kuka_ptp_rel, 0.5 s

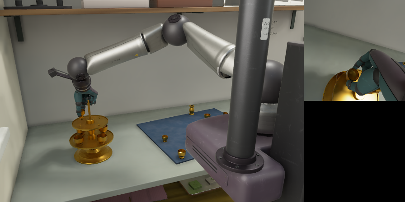R joints -15 72 60 69 78 -71 -66, 600 407 180, 7 16 -99, 92 -39 0, 16, tips 15 25 124, 15 67 125, 6 44 63, -10 42 57, -22 41 51. Torso joints 830. Base. Camera -417 456 569, 89 -31 -34, -33 -94 -1

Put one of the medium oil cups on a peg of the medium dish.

PTP_REL {A1 -0.03, A2 0.26, A3 -0.22, A4 0.17, A5 -0.25, A6 0.20, A7 0.38}
GRIP(0.5)
